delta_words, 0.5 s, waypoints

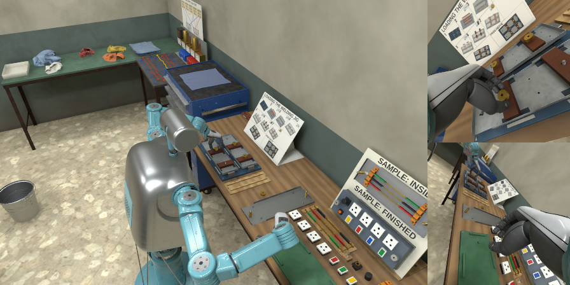R 219 1007 820, 6 97 25, 20 -26 94, 22, tips 15 29 124, 22 65 125, 4 65 125. L -28 1133 1561, -1 100 0, -84 -1 -54, 30, tips 15 -24 124, 24 -70 126, 6 -69 125. Base. Camera 1198, -2 57 82, 100 4 0

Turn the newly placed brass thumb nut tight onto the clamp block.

R right 0 open 1t500500500i500500500m500500500 L down 1 ccw 55 open 1t500500500i499499500m500500500 B500500500
